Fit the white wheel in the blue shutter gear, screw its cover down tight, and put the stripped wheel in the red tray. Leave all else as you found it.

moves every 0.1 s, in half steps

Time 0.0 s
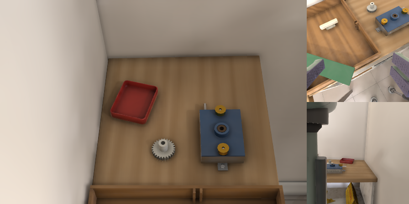C551 R562701349441577524548510587120e643717287

R500500500500500500460
R494502506492510501460
R487506517480524502460
R476512532464546501460
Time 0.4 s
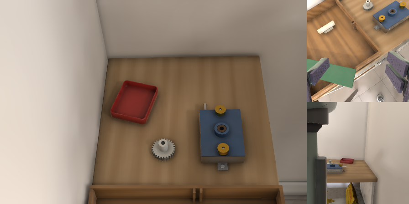C551 R560702351443579523558519579103e639715286

R467518545450564502460
R460520555442580503460
R456520558440588503460e388442505
R456520558442592501460e403438512
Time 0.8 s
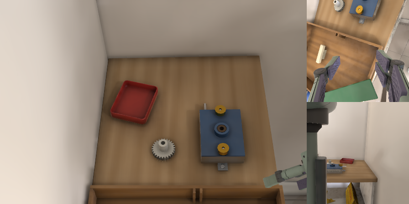C551 R553706361453586519586540531071e617706285

R458520557446594500500e399446520
R458520557452594500500e410448527
R458520557456596498500e404458534
R458520557457598495500e403460540
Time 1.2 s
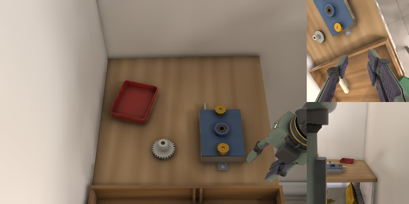C551 R543711375468594513576534444040e596695291

R456520558461600495500e407464545
R458520555465600493500e404480550
R460520557469602492500e398494556
R458522555473602490500e416486557
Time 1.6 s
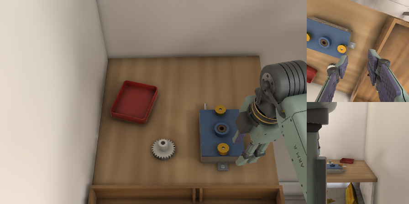C551 R534715387482598508517511402040e575690302

R458522555475604490500e419492563
R464524549479602488500e429498560
R469530545485602485500e438504553
R477530534489588487500e449514542
